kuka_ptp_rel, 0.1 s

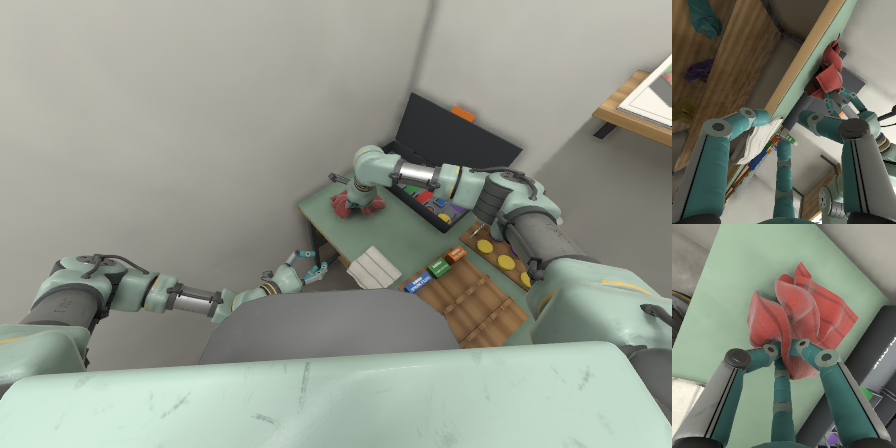R joints 65 24 -85 86 78 -86 143, 585 -96 881, 30 5 -95, 59 -80 14, 0, tips 0 -7 146, 9 5 148, -6 0 148. L joints 49 40 -119 112 -41 -54 5, 391 41 839, 63 -68 -37, 76 45 46, 39, tips 0 28 147, 24 -14 146, -24 -14 147. Torso joints 469. Base. Head -3 56. Camera 97 -3 1492, 55 -3 -83, -5 -100 0

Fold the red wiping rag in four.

R: PTP_REL {A1 0.29, A2 -0.14, A3 -0.30, A4 1.69, A5 -0.54, A6 -0.34, A7 2.20}
R: GRIP(42.3)
L: GRIP(39.3)
